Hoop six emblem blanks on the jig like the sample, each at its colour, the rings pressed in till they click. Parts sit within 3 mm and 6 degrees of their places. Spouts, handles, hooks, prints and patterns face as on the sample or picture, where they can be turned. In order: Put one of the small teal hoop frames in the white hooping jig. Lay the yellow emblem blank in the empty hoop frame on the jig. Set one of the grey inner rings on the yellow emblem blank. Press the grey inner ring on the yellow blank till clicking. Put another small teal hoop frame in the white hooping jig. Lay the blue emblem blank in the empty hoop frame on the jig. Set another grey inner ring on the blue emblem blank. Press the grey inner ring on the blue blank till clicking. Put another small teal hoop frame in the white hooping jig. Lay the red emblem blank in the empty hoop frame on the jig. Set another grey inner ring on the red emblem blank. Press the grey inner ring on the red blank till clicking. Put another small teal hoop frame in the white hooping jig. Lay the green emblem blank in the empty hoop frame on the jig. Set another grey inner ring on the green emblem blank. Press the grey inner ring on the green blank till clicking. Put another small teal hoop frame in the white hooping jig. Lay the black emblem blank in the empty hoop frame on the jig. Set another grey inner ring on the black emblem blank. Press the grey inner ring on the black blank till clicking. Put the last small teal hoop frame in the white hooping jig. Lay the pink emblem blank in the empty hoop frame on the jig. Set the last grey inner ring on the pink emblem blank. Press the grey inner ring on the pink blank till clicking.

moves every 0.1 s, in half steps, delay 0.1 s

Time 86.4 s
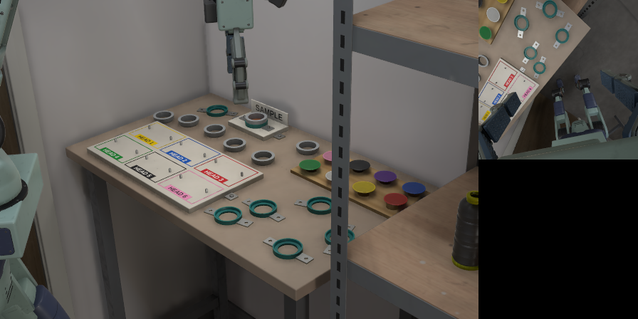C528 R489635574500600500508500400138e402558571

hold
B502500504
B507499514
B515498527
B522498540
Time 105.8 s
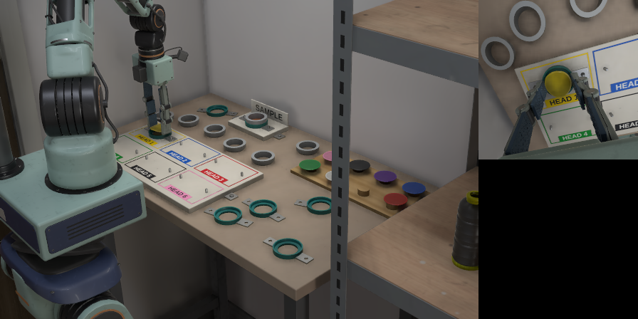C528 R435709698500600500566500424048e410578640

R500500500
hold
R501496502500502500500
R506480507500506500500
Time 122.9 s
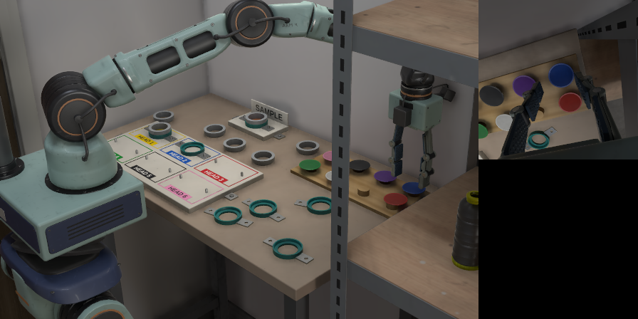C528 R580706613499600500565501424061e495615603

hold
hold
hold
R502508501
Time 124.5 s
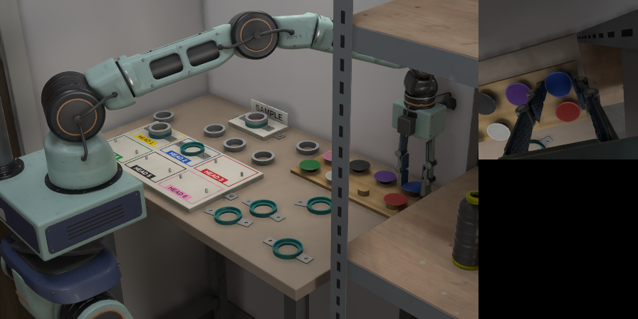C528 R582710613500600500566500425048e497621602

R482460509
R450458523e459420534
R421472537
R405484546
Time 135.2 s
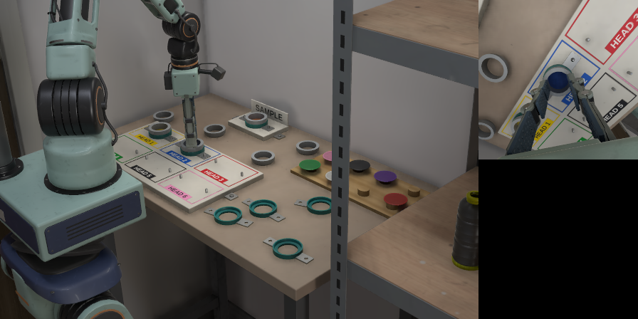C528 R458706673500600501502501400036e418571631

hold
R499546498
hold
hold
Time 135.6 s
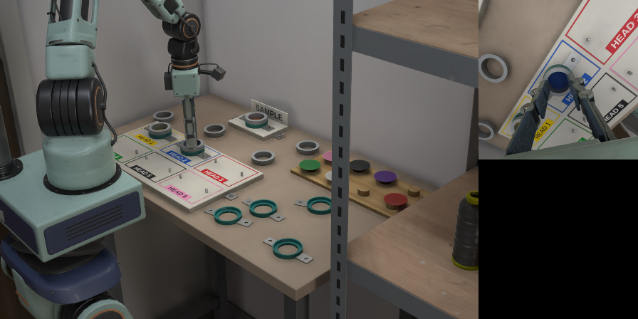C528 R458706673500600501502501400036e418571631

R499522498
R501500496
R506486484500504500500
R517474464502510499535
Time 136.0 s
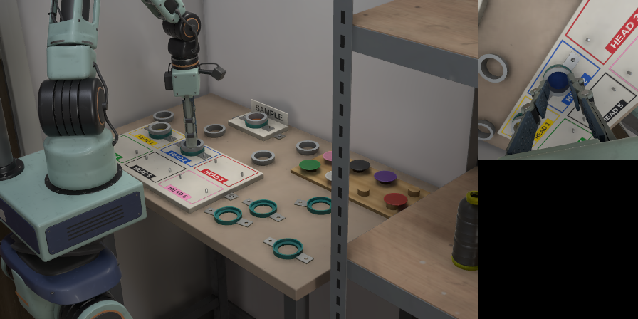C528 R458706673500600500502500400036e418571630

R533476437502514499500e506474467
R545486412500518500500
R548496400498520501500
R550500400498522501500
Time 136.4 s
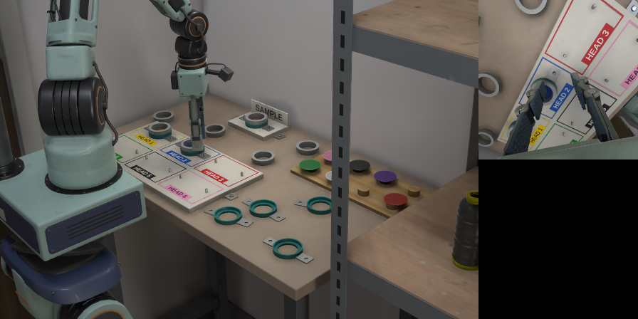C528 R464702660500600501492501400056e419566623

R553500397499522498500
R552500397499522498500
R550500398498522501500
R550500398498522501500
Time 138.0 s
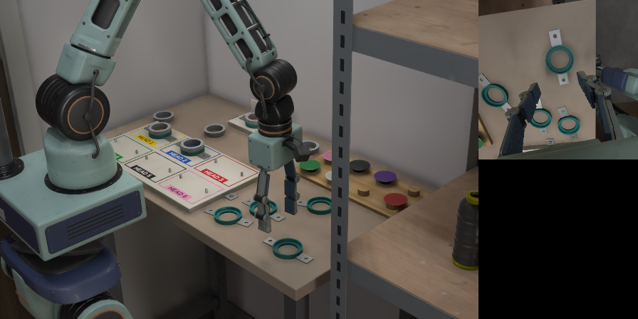C528 R507704572500600501434500425071e458567600

R508530483
R501510496499502498500
hold
hold
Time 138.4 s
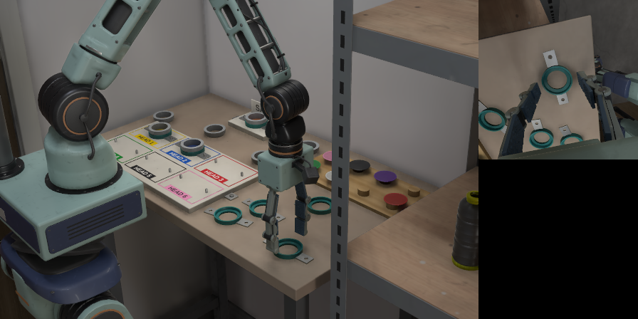C528 R510710566500600500430500429071e465572599

R501510504
R502520506
R501520504
R501516502
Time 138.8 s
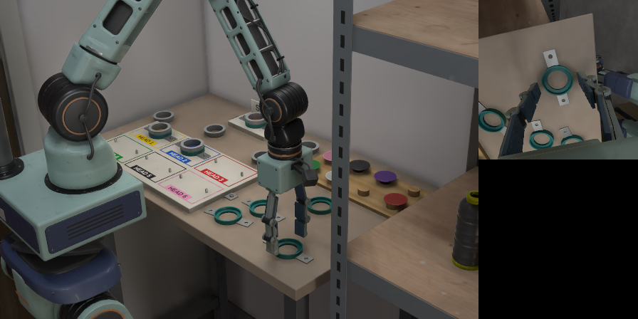C528 R510712567500600500430500429071e467573599

R500510500
hold
hold
R500500500500500500483
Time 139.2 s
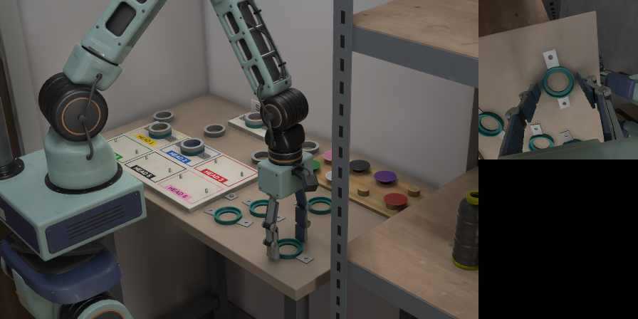C528 R510714567500600500430500429071e468574599

hold
hold
hold
hold
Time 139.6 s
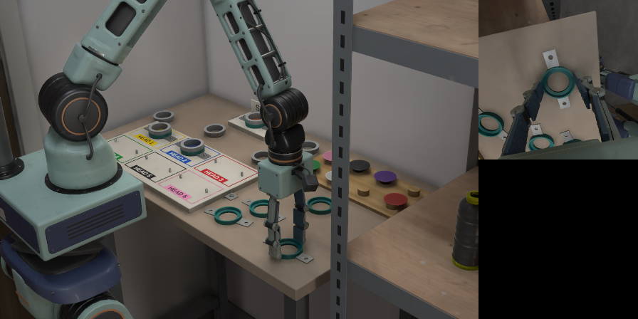C528 R510714567500600500430500429059e468574599

hold
R500496500
R501474502
R496448509
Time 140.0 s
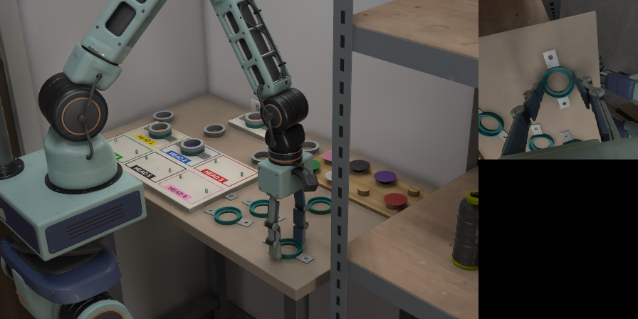C528 R510714567500600500430500429059e468574599

R487442537500502500500
R476448564
R467470587500502500500
R463486601500502500500
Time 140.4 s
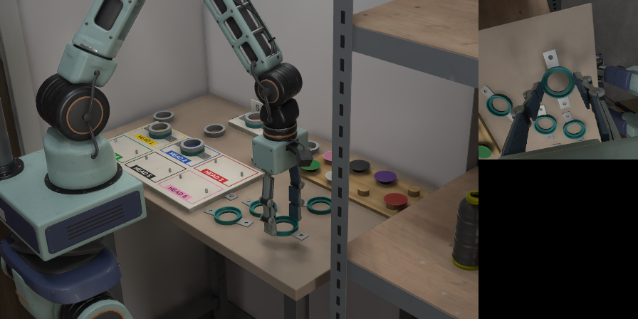C528 R508703574500600500429500430059e456567602

R461496603500502500500
R461500603
R461500603502504501500
R461500603e454502537
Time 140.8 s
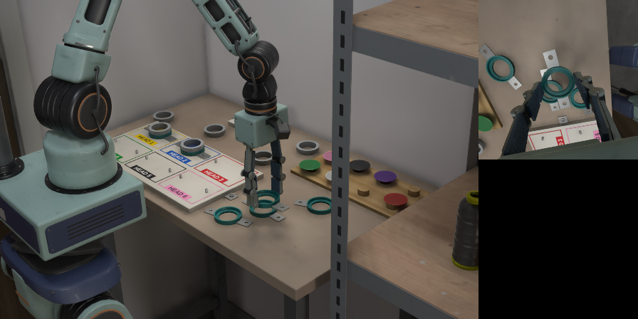C528 R499701596501600499428500431059e444564609

R461500603e454504537
R461500601500502500500e457504532
R462500605e459504532
R463502603502502499500e461508531
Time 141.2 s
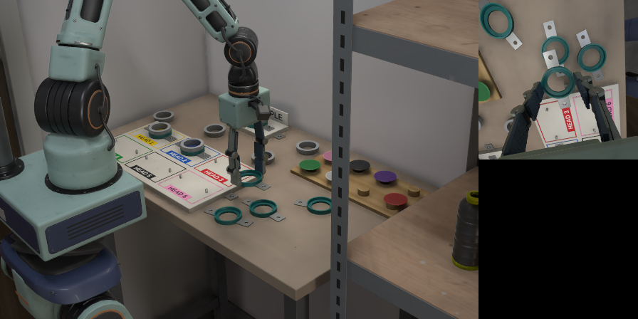C528 R491701619500600499426500432059e433565617

R461506603e464514534
R462512599502502499500e468518537
R472522574502502501500e484520535
R481530546502502501500
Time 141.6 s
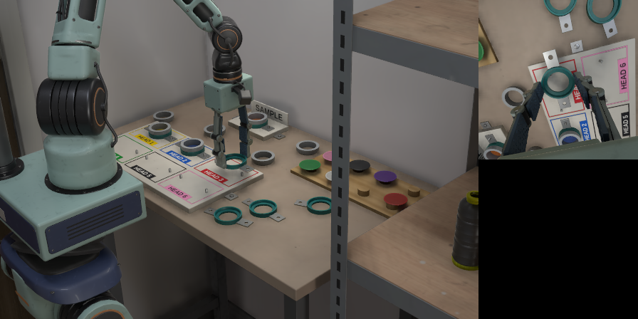C528 R483703641501600499425500433059e425568625

R493522520
hold
hold
R499500498
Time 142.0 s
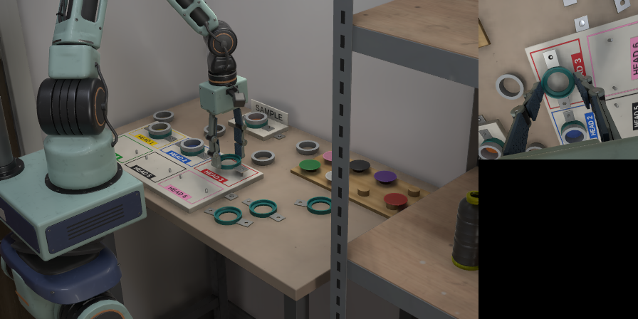C528 R480707647500600500425500434059e425571630

hold
R500500500
R500504500
R499510502
R499514502
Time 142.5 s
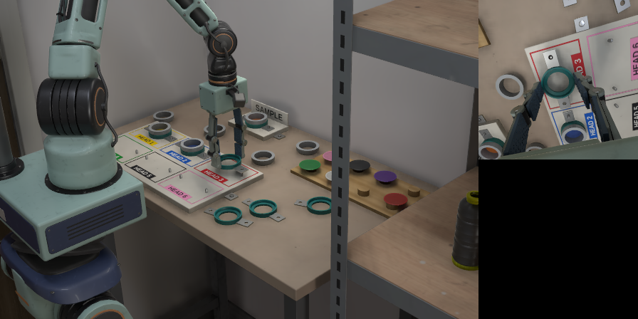C528 R480707647500600500425500434059e425571630

R499518502
R500516500
R502510499
R500504500500500500512
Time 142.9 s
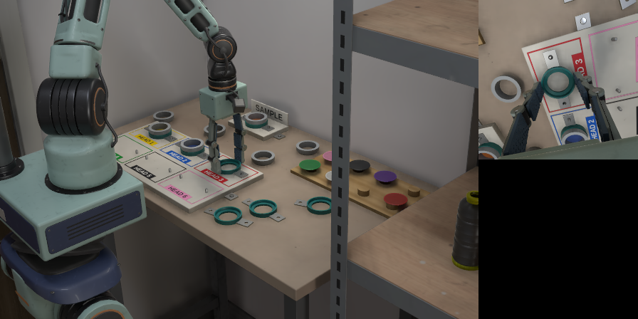C528 R480711647500600500425500434059e427573632

hold
hold
hold
R503488497
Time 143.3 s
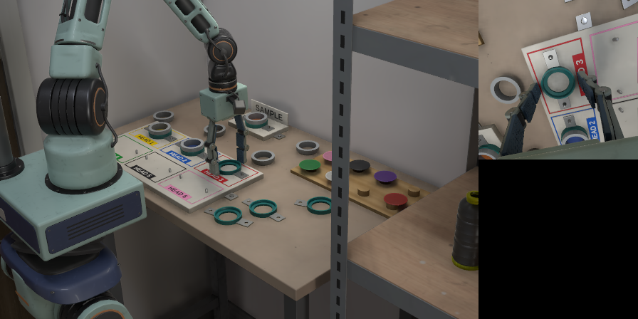C528 R480711647500600500425500434071e427573632

R509466496
R531456484500500500490
R562462469
R588478456
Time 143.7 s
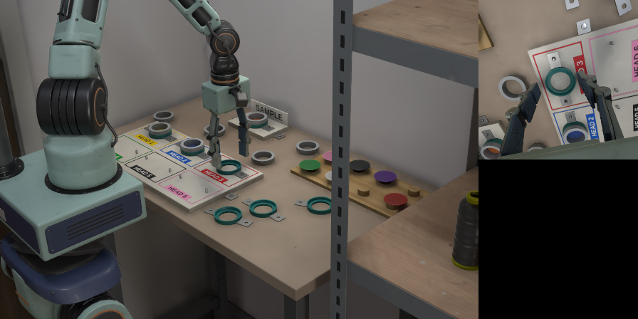C528 R483705646500600500425500434069e426570629

R599490451
R598498449
R599500451
R599500451
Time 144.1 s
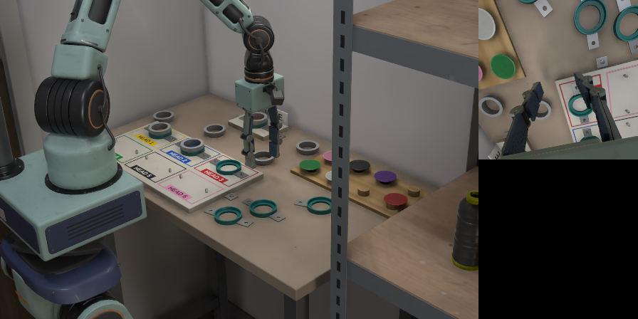C528 R503702636500600500425500434061e439573628

R597500452
R596500450e565534497
R595500452
R599500451
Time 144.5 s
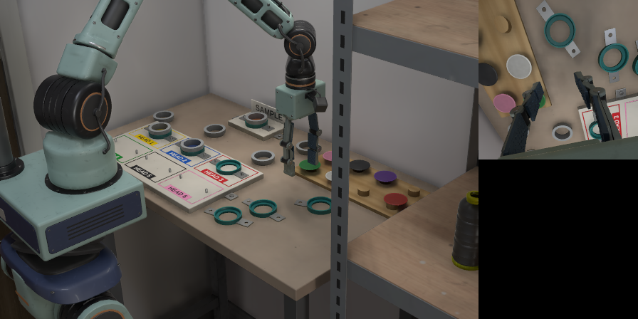C528 R524702625499600500425500434061e454580627

R599500451
R598500449
R597500452
R597502452
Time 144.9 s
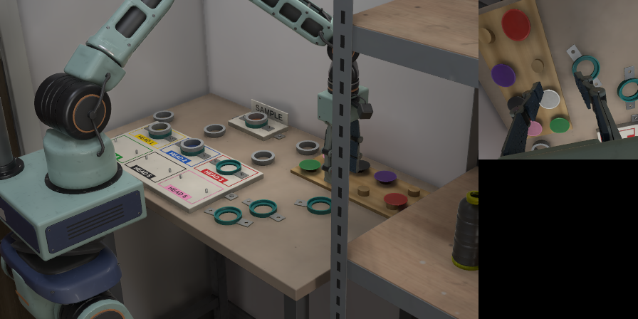C528 R545702614499600500425500434061e470589622

R597506452
R580514460
R558522470
R533522485
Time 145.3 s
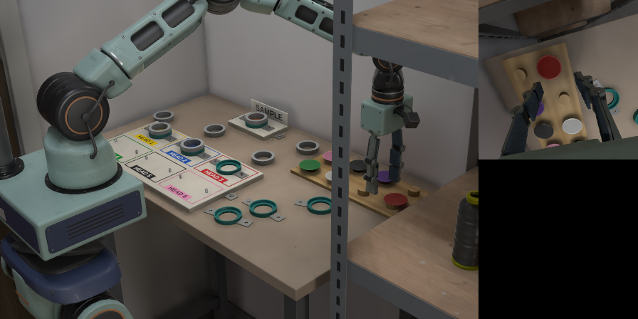C528 R565703604499600500425499434061e484601614

hold
R502502501
hold
R500500500
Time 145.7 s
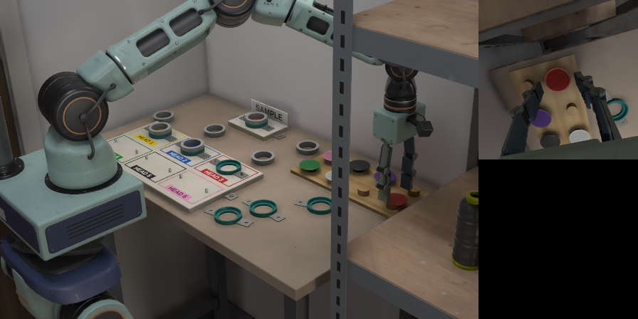C528 R569706602500600500425500434061e488606612

R500504500
R502512499
R502518499
R502516499
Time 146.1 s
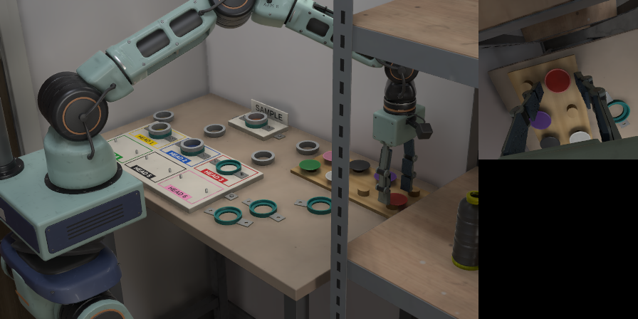C528 R570708602500600500425500434061e488606612

R500510500
R500506500
hold
hold
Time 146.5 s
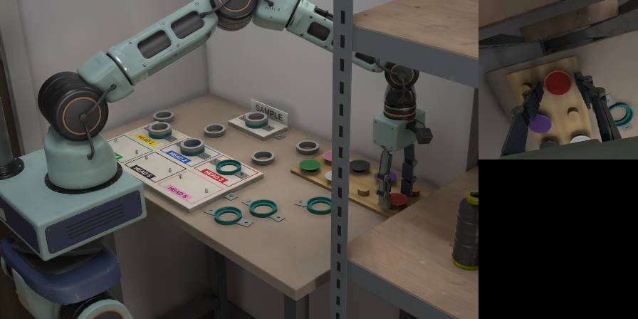C528 R570710602500600500425500434061e489607612

R500500500500500500487
hold
hold
hold
R500496500
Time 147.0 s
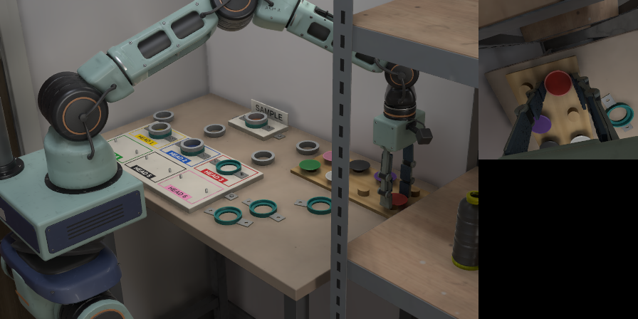C528 R570710602500600500425500434049e489607612

R493478504
R482460509e477472516
R453460525
R421472539
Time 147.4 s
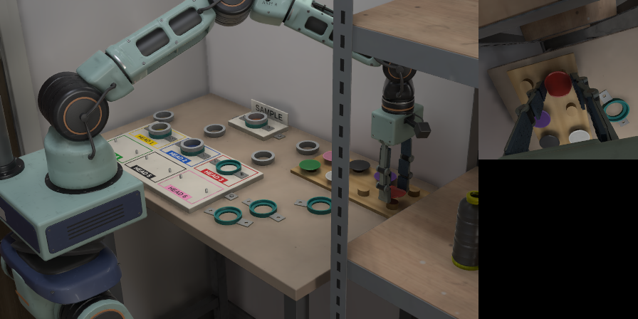C528 R568706603500600500425501434048e486604613

R405484548
R401494549
R405500548
R401500549
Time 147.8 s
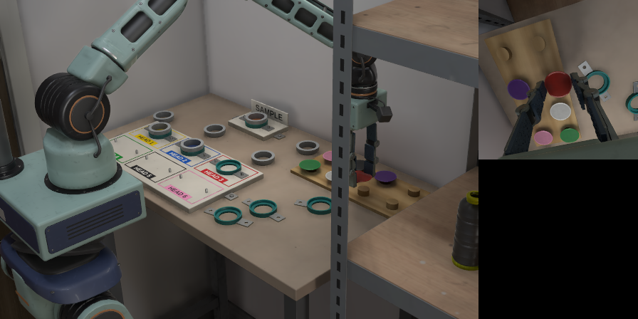C528 R549702612501600500425501434048e472590621

R403498548
R401500549
R403500548
R403500548e430470516
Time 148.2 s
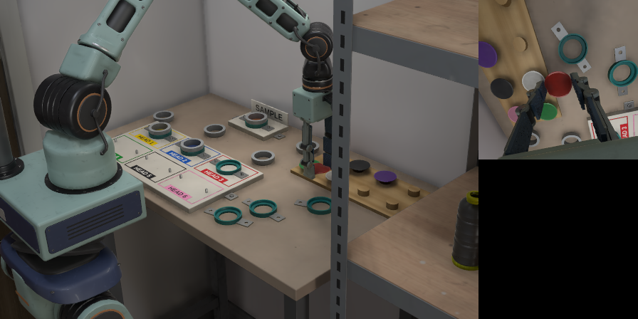C528 R528702623501600500425501434048e456580626

R404500550
R406500550
R403500548
R401500549501502502500
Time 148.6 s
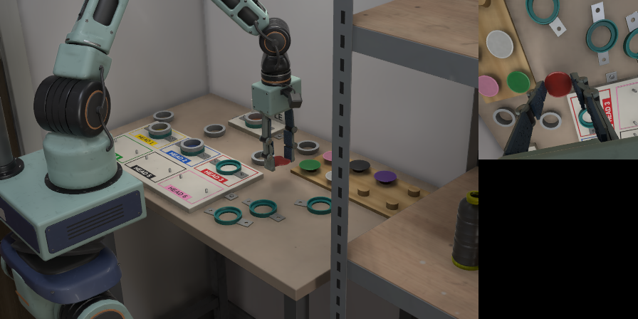C528 R507702634501600500425501434048e441574628

R401504549
R408510545
R429520535
R455526524
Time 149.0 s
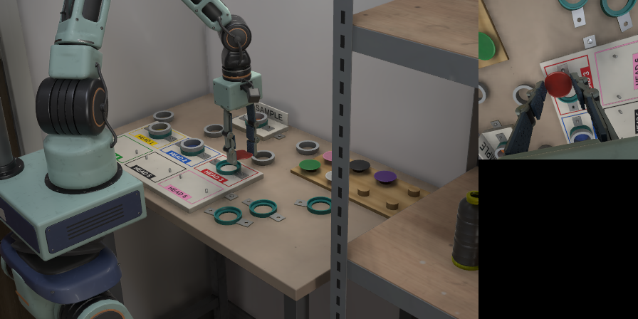C528 R486703644501600500424501435048e427570628

R480520511
hold
hold
hold
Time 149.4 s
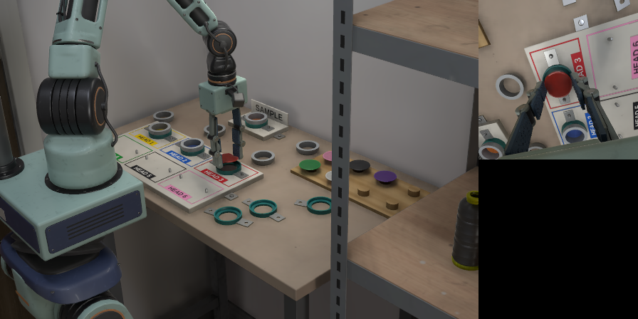C528 R480707647500600500424500435048e425570630

R502504499
R502510499
R502510499
R502508499
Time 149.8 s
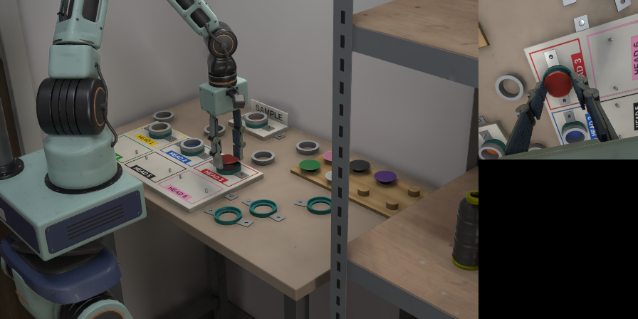C528 R480708647500600500424500435048e426571630

hold
R500502500500500500507
hold
hold
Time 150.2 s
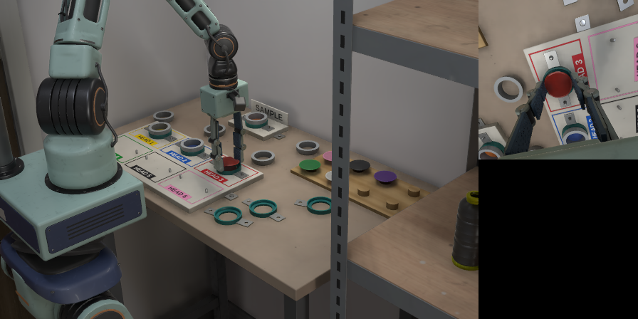C528 R480709647500600500424500435049e427572631

hold
R500496500
R505480505
R516466512500500500513
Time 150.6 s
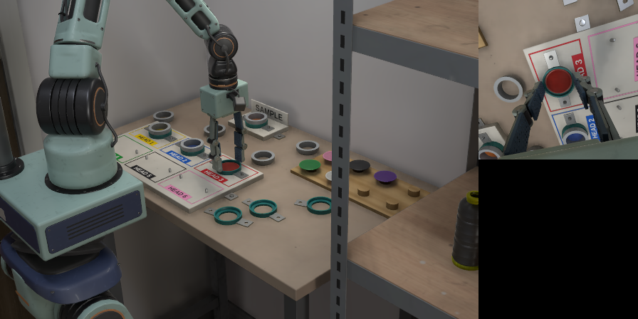C528 R480709647500600500424500435055e426571631

R541468531
R567480549500498500500e518528530
R576498554
R573512555
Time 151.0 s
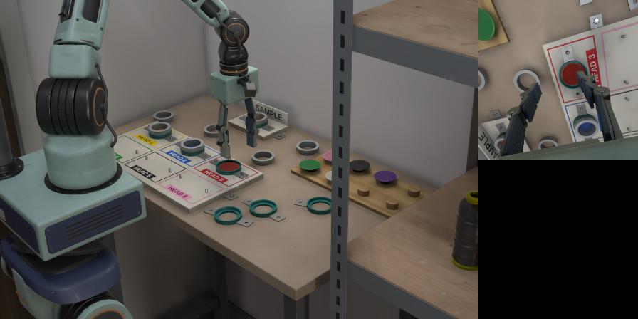C528 R489703653500600500424500435068e427573632

R551528538
R528536521
R511526510
hold
